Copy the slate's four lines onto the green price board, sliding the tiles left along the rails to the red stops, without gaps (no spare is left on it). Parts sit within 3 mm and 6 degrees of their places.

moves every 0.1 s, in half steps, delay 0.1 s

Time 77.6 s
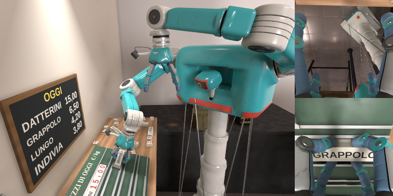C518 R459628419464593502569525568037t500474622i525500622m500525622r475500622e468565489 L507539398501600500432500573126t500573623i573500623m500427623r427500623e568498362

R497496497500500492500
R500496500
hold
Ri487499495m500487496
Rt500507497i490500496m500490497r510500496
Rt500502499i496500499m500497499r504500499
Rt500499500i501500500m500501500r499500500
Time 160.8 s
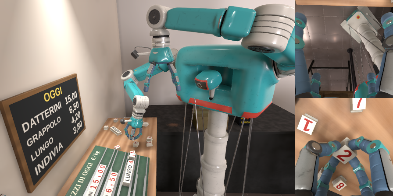C518 R469627460470595502511501599021t500484623i519500623m500519623r483500623e464560527 L507539398501600500432500573126t500573623i573500623m500427623r427500623e568498362

R518508421503492508500
R509504446502496504500
R505502469
R501500487
hold
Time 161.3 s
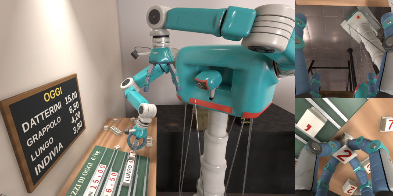C518 R473630442464593503506499600021t500484623i519500623m500519623r483500623e466568507 L507539398501600500432500573126t500573623i573500623m500427623r427500623e568498362

hold
hold
hold
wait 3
R500502492
R498506482
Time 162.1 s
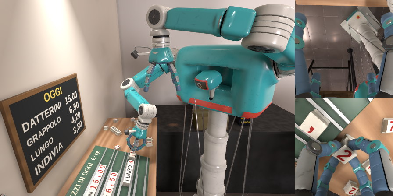C518 R473630441464593502506500600021t500484623i519500623m500519623r483500623e466568507 L507539398501600500432500573126t500573623i573500623m500427623r427500623e568499362

R498506473
R499506469
R500502467
R502500466
R502500466498500496500
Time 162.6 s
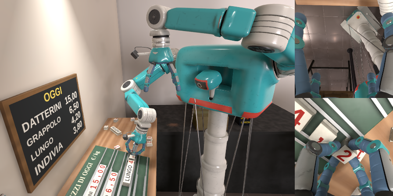C518 R473632433464593502506500600021t500484623i519500623m500519623r483500623e468569500 L507539399501600500432500573126t500573623i573500623m500427623r427500623e568498362

R500500470498500490500
R498500476498500487500
R495500482499500486500
R497498489
hold
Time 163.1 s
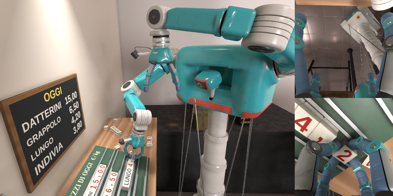C518 R472632426474596502506500600021t500484623i519500623m500519623r483500623e469569495 L507539399501600500432500573126t500573623i573500623m500427623r427500623e568498362

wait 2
R502498504t500505498i493500497m501493497r507500497
R502498507t500501500i499500500m500499500r501500500
R500498508t500498500i501500500m500501500r499500500
R502498507t500497500i503500500m500503500r497500500
R503494506t500496500i504500500m500504500r496500500
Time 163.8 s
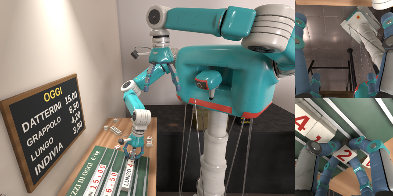C518 R472632427474596501506500600024t500483624i520500623m500520623r482500624e469569496 L507539398501600500432500573126t500573623i573500623m500427623r427500623e568498362

R503490506t500491500i508500500m500508500r491500500
R504480507t500486500i513500500m500513500r485500500
R506470517i510500500m500510500r488500500
R506462544499506499500m500506500
R504460572496512496500
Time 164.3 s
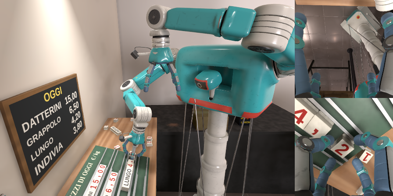C518 R473629429474596502506500600048t500470624i531500623m500531623r470500623e467568498 L507539398501600500432500573126t500573623i573500623m500427623r427500623e568498362

R499466592494520495500
R495474605494528495500
R493482608494532495500
R491488609493534493500
R491492609493534493500
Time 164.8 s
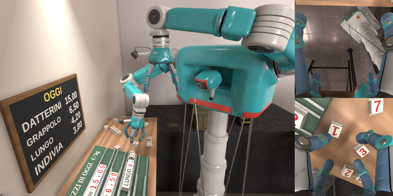C518 R472621454478598501526505596052t500467624i533500623m500533623r467500623e464562523 L507539398501600500432500573126t500573623i573500623m500427623r427500623e568499362

R488496609494534495500
R488498609496534493500
R488500609494532492500
R488502609494534495500
R487504608494534495500
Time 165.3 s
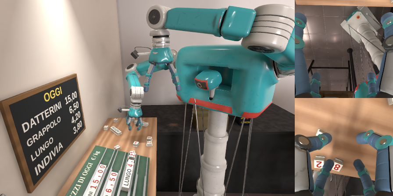C518 R469621484485599501556508583052t500467624i533500623m500533623r467500623e470548553 L507539398501600500432500573126t500573623i573500623m500427623r427500623e568499362

R487506608496534493500
R486508607498534493500
R486510609498534493500
R486510609496534493500
R487512608496534493500
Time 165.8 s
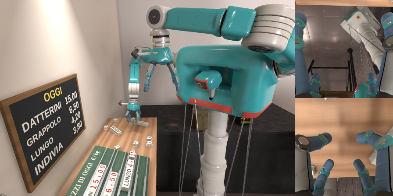C518 R466624513491600501580506560052t500467624i533500623m500533623r467500623e478523567 L507539399501600500432500573126t500573623i573500623m500427623r427500623e568499362

R486516607497534494500
R486520607498534493500
R485522604500532494500
R488524590498528496500
R490526573500522497500
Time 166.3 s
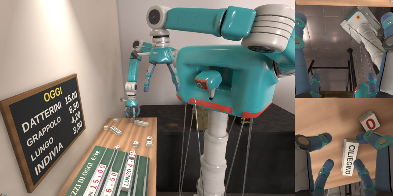C518 R462629542498600500595502532052t500467624i533500623m500533623r467500623e481510567 L507539399501600500432500573126t500573623i573500623m500427623r427500623e568499362

R495526547501512499500
R498520523501504499500
R500510508
hold
hold
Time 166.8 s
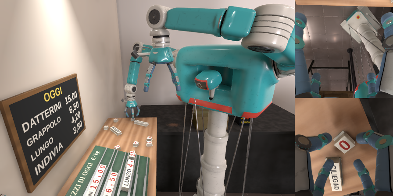C518 R461635553500600500598500521052t500467624i533500623m500533623r467500623e482514569 L507539399501600500432500573126t500573623i573500623m500427623r427500623e568499362

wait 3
R500496500
hold
R500498500
hold
R500498500
R500500500t500505500i496500500m500496500r505500500
R501512501500502500500t500513500i488500500m500488500r513500500
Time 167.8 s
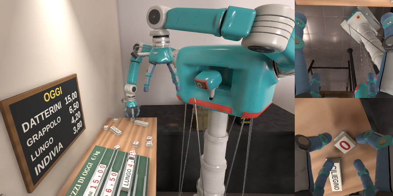C518 R460635553500600500598500522052t500467624i533500623m500533623r467500623e482514569 L507539399501600500432500573126t500573623i573500623m500427623r427500623e568498362

R501524501t500513500m500488500
R501528501499502499500t500513500i488500500m500488500r513500500
R501526501t500506500i488500500m500489500r509500500
R501514501t500506500i495500500m500494500
Rt500502499i499500499m500498499r504500499
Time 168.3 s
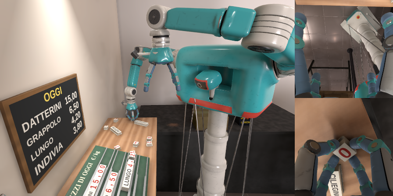C518 R460641553500600500598500520024t500482624i520500623m500520624r481500624e483521571 L507539399501600500432500573126t500573623i573500623m500427623r427500623e568498362

Rt500506497i495500497m500493496r506500496
Rt500509495i489500495m500488494r511500494
Rt500511495i486500494m500485493r514500493
Rr513500494
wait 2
R501486499
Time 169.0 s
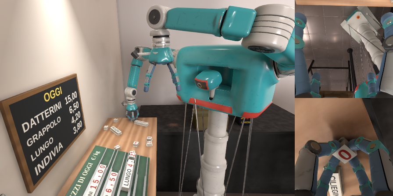C518 R460642553500600500598500520022t500483623i518500623m500519623r483500623e483521571 L507539398501600500432500573126t500573623i573500623m500427623r427500623e568499362

R503470491
R505452469500496503500t500507497i491500497m500489496r508500497
R511442444500486503500
R516448422500462503500i491500496
R518460405502440507500r509500496
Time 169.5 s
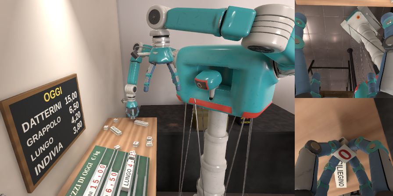C518 R461633547499600500597501525023t500483623i519500623m500519623r483500623e482513568 L507539399501600500432500573126t500573623i573500623m500427623r427500623e568498362

R518472399503424508500
R517480396505416510500
R519488395506414511500e484562496
R519492395507412510500t500509496i489500495m500487494r511500495
R517494393510412510500t500508497i490500496m500488495r509500496
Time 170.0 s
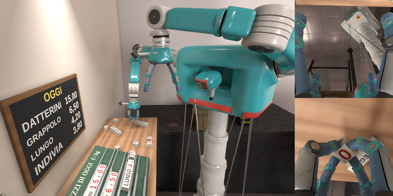C518 R466626519490600501557505582023t500483623i518500623m500519623r483500623e479519567 L507539399501600500432500573126t500573623i573500623m500427623r427500623e568499362

R516498395512414511500t500509496i489500495m500487494r511500495
R516500395515414511500t500510495i488500494m500486493r512500494
R517502393517412511500t500509496i489500495m500487494r511500495
R517502393517412511500t500508496i491500496m500489495r509500496
R514504393520414511500e465568399
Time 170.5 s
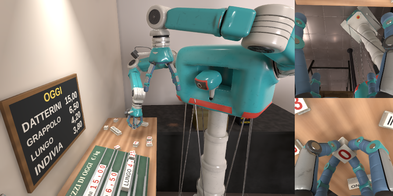C518 R470626490480598501478494597022t500483623i518500623m500519623r483500623e472546556 L507539399501600500432500573126t500573623i573500623m500427623r427500623e568499362

R513506395523416510500t500509496i489500495m500487494r510500495
R513506395523416510500t500510495i488500494m500486493r512500494
R512508396524414509500t500509496i489500495m500487494r510500495
R510508398527418509500t500510496i488500495m500486494r511500495
R507506408523430508500t500510495i487500494r512500494
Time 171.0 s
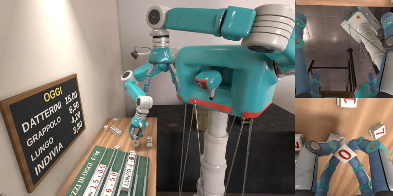C518 R473628460469595502417472548022t500483623i518500623m500519623r483500623e464560525 L507539398501600500432500573126t500573623i573500623m500427623r427500623e568498362

R503506423519446506500t500509496i489500495m500488495r510500496
R501504449510468504500t500507497i491500497m500490496r508500497
R500500470504488501500
R501498487i491500496
R501498496
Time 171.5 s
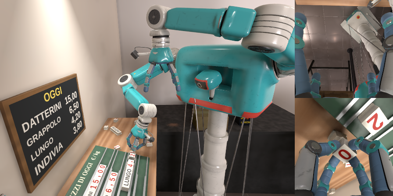C518 R473630442464593502407464505023t500483623i518500623m500519623r483500623e463561505 L507539398501600500432500573126t500573623i573500623m500427623r427500623e568498362

hold
hold
hold
hold
R503498503
R502498504
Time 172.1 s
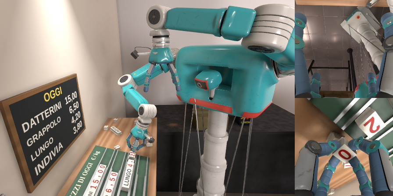C518 R473630441464593502407464505023t500483623i518500623m500519623r483500623e463562504 L507539398501600500432500573126t500573623i573500623m500427623r427500623e568498362

hold
hold
hold
R501498493500498500500
R502502483
R501504476
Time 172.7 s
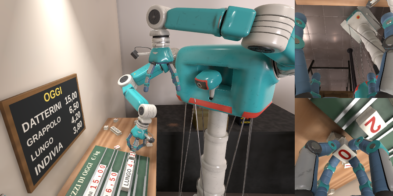C518 R473630441464593502407464505023t500483623i518500623m500519623r483500623e463562504 L507539398501600500432500573126t500573623i573500623m500427623r427500623e568498362

R500504470
R500502467
R502500466
R502500466500500497500
R500500467500500492500
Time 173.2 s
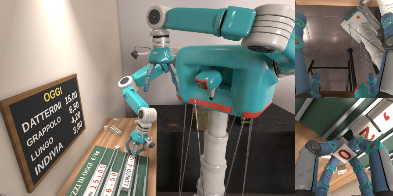C518 R473631433464593502407464505023t500483623i518500623m500519623r483500623e465563497 L507539398501600500432500573126t500573623i573500623m500427623r427500623e568498362

R498500473499500486500t500508496m500489495r509500496
R495500482499500486500t500509496i490500496m500487495r511500495
R495500490498500490500t500510495i489500495m500486493r512500494
Rt500511495m500485493r513500494
Ri488500495
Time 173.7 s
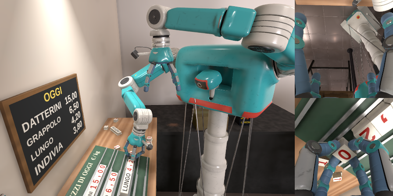C518 R473631427473596501404473505022t500483623i518500623m500519623r483500623e466563493 L507539399501600500432500573126t500573623i573500623m500427623r427500623e568498362

Rt500510495
Rt500508496i491500496m500489495r509500496
R499502504t500503499i497500499m500496499r503500499
R499502507t500499500i501500500m500501500r499500500
R500500508t500498500i502500500m500502500r498500500
R500498508500500500500t500497500i503500500m500503500r497500500
R502496510486496501500t500496500i504500500m500504500r496500500
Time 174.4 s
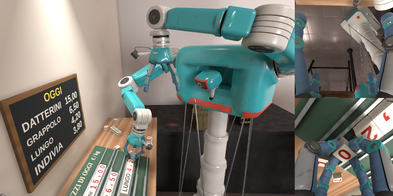C518 R472632427474596501404474505026t500481624i519500623m500521624r481500624e465563494 L507539398501600500432500573126t500573623i573500623m500427623r427500623e568498362

R503492511472492501500t500492500i508500500m500507500r492500500
R503490508466490501500i505500500m500505500
R503488500465490503500i504500500
R502490489465492503500
R501492482466492501500
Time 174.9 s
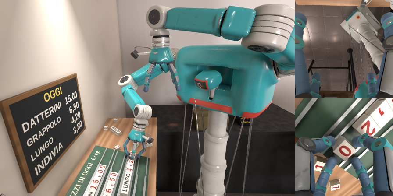C518 R473630428473593476404473505040t500473624i526500623m500527623r474500624e464563507 L507539399501600500432500573126t500573623i573500623m500427623r427500623e568498362

R499494469479494502500
R500496456
R499498442
R498498438r501500499
R498498438
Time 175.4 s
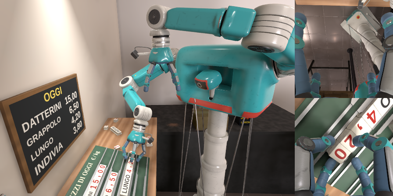C518 R472630418473588461404473505041t500473624i527500623m500527624r472500624e465565506 L507539398501600500432500573126t500573623i573500623m500427623r427500623e568498362

R498496441
R498496438
R498496438r501500500
R499498442
R498498449
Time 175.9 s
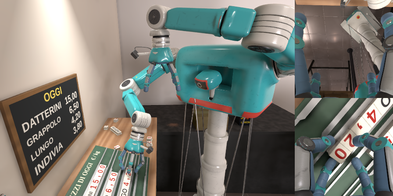C518 R471629400473588461404473505041t500473624i527500623m500527624r473500623e468566490 L507539398501600500432500573126t500573623i573500623m500427623r427500623e568498362

R500496459
R500496467
R499496477
R501498487
hold
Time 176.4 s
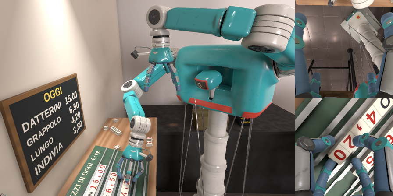C518 R471630390473588461404473505041t500473624i527500623m500527624r471500623e472565480 L507539398501600500432500573126t500573623i573500623m500427623r427500623e568498362

Rr505500500
R500498497
Rr507500499
Rt500496499i504500500m500504499r503500499
R502494504t500488499i513500500m500512499r494500499
R503490511t500486500i514500500m500514500r489500499
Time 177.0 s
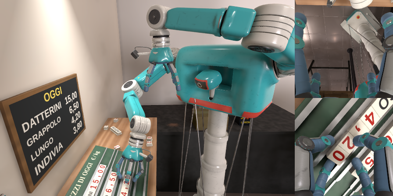C518 R471629390473588461404473505048t500469623i530500623m500530623r469500623e472565480 L507539399501600500432500573126t500573623i573500623m500427623r427500623e568498362

R505484518r488500499
R502476527t500495500r492500500
R499466548r497500500
R493464572501500499500
R484470591504502496500
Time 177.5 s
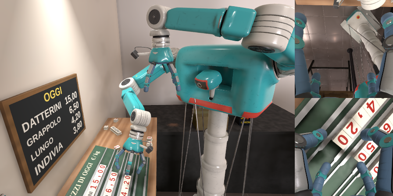C518 R471623398473588461404473505069t500459623i541500623m500541623r458500623e468563486 L507539398501600501432500573126t500573623i573500623m500427623r427500623e568498362

R478478600507502493500
R474486601510502493500
R471490602511502491500e483478588
R470494603511504491500e488474587
R468496602511504491500
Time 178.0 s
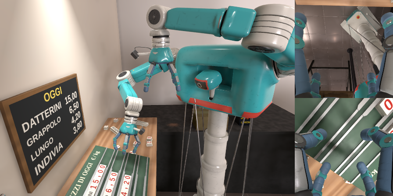C518 R464620425479592468402479505069t500459623i541500623m500541623r458500623e460556509 L507539398501600500432500573126t500573623i573500623m500427623r427500623e568498362

R468498602511502491500
R468502602511502491500
R466504602512502492500
R466506602512502492500
R467508600510504493500
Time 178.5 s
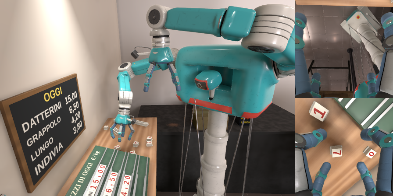C518 R455620453486597479401487505069t500459623i541500623m500541623r458500623e460546531 L507539399501600500432500573126t500573623i573500623m500427623r427500623e568499362

R467508600510504493500
R464510600512502492500
R464512600512502492500
R465516599511504491500
R467518600511504491500
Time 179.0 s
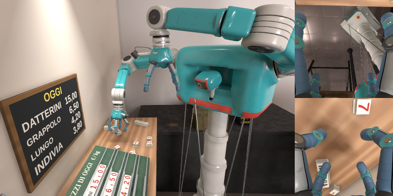C518 R446624481493599489400494507069t500459623i541500623m500541623r458500623e464536547 L507539398501600500432500573126t500573623i573500623m500427623r427500623e568499362

R465520599511502494500
R465522593511502494500
R469526583510502495500
R476528567507502496500
R487524543
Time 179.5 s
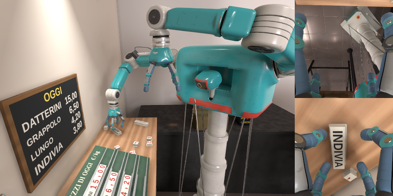C518 R437631506499600498400499509069t500459623i541500623m500541623r458500623e468532554 L507539399501600500432500573126t500573623i573500623m500427623r427500623e568499362

R494520521503500500500
R499510507
hold
hold
hold
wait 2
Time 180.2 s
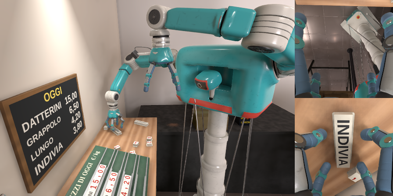C518 R436635510500600500400500510069t500459623i541500623m500541623r458500623e468534554 L507539398501600500432500573126t500573623i573500623m500427623r427500623e568499362

R500496500
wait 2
R500498500
hold
R501500499t500504500i496500500m500496500r504500500
R501510501t500512500i488500500m500488500r512500500
R502522504500502500500t500512500m500488500
R503528506t500512500i488500500m500488500r512500500
R502524504t500511500i489500500m500489500r512500500
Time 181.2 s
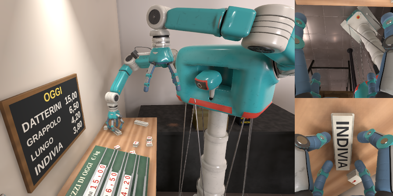C518 R435638510500600500401500510052t500467623i533500623m500533623r466500623e468536553 L507539398501600500432500573126t500573623i573500623m500427623r427500623e568499362

R501514501t500503499i496500499m500495499r504500499
Rt500506498i491500497m500490496r508500497
Rt500509496i486500494m500485494r513500495
Rt500511496i485500494m500484494r515500495
Rm500486494r514500495
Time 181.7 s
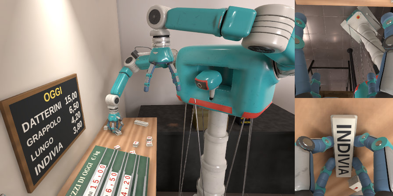C518 R435641510500600500401500510038t500474623i526500622m500525623r474500622e468538552 L507539399501600500432500573126t500573623i573500623m500427623r427500623e568499362

hold
hold
R504486498
R507470493
R520450472
R538442450500502500500
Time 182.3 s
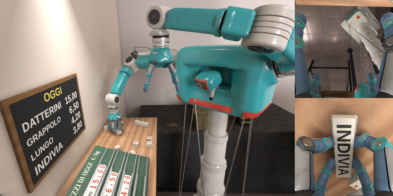C518 R436638510500600500401500510037t500475622i525500622m500525622r474500622e468536553 L507539399501600500432500573126t500573623i573500623m500427623r427500623e568499362

R550448432500508503500
R556462419499514507500
R562474413499520510500e483516468
R563482411499524510500
R563486409498526511500
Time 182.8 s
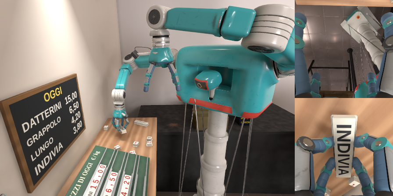C518 R449627491495600500402495520037t500475622i525500622m500525622r474500622e465534550 L507539399501600500432500573126t500573623i573500623m500427623r427500623e568498362

R565492407496528513500
R563496409498528514500
R563498409498528514500
R560500409496526513500
R559504407495526512500
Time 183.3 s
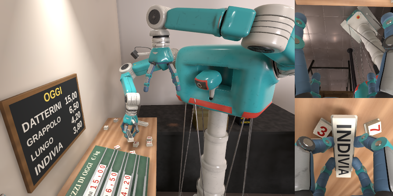C518 R466626465482598501412484544037t500475622i525500622m500525622r474500622e461550532 L507539399501600500432500573126t500573623i573500623m500427623r427500623e568499362

R557506406493526513500
R556508407495526514500
R553510405493526513500i486499495m500487495r513499495
R549512406493524513500i486499495r513499495
R539514414493520513500i486499495r513499495e536526402
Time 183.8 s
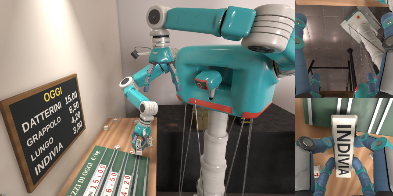C518 R480628439471596502427477565037t500475622i525500622m500525622r474500622e466567504 L507539398501600500432500573126t500573623i573500623m500427623r427500623e568498362

R528514425493516510500i486499495r513499495e528504414
R515510449i486498495r513498495e518496443
R506506470499502501500i486498495r513498495e512498470
R501502487i486498495r513498495e505500488
Ri486498495r513498495
